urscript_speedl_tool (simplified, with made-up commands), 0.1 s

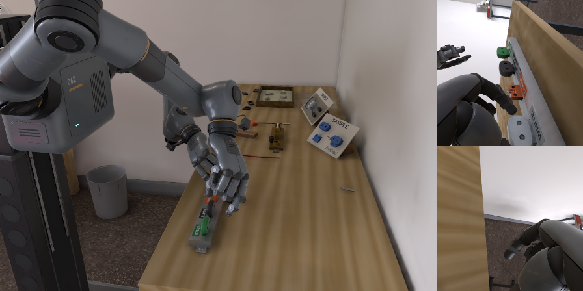R -7 439 709, -40 90 -14, 51 9 -86, 35, tips 17 11 124, 27 81 125, 6 44 75, -13 40 67. L -10 540 1004, 70 70 -14, 6 13 99, 33, tips 17 -12 124, 26 -79 125, 6 -44 68, -13 -41 60. Base. Camera 592, -1 40 91, 100 2 0

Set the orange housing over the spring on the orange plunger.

right: speedl(in_tool([0.000, 0.000, 0.000, 0.00, 0.00, 0.00]), a=5)
right: rq_move(163)
right: set_thumb([0.000, 0.000, 0.000])
right: set_index([0.000, 0.000, 0.000])
right: set_middle([0.000, 0.000, 0.000])
right: set_ring([0.000, 0.000, 0.000])
left: speedl(in_tool([-0.057, 0.029, -0.057, 0.00, 0.00, 0.00]), a=5)
left: rq_move(163)
left: set_thumb([0.000, 0.000, 0.000])
left: set_index([0.000, 0.000, 0.000])
left: set_middle([0.000, -0.004, 0.013])
left: set_ring([0.001, 0.008, 0.015])
set_base([0.000, 0.000, 0.00])
